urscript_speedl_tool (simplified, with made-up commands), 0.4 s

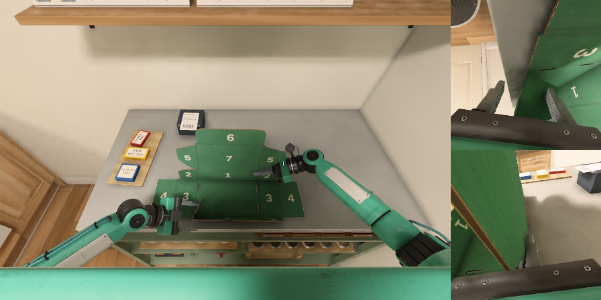R 122 674 422, -93 38 2, 1 -3 100, 2. L -110 698 255, 72 66 22, 2 -32 95, 71. Base. Head 0 52. Camera 1593, 0 79 62, 100 0 0

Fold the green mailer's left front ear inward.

right: speedl(in_tool([-0.001, 0.000, -0.001, 0.00, 0.00, 0.00]), a=5)
right: rq_move(255)
left: speedl(in_tool([-0.030, -0.006, 0.029, 0.00, 0.00, 0.00]), a=5)
left: rq_move(90)
set_base([0.000, 0.000, 0.000])
set_head([0.00, 0.00])
